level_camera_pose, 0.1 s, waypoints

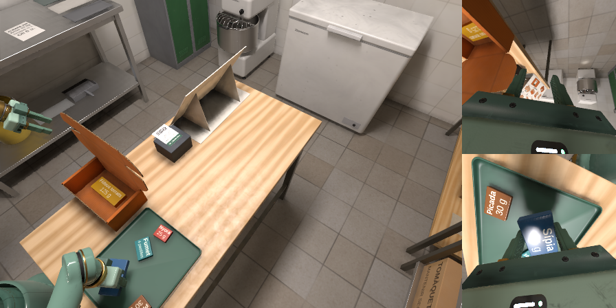R -357 841 131, -1 100 1, -100 -1 8, 57. L -692 706 643, 57 78 25, -40 0 92, 50. Base. Camera 911, 0 81 59, 100 0 0
R411710283499600501400499508057 L327676411557578525460500592050 B500500500

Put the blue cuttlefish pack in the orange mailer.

R415704289499600500401499489047
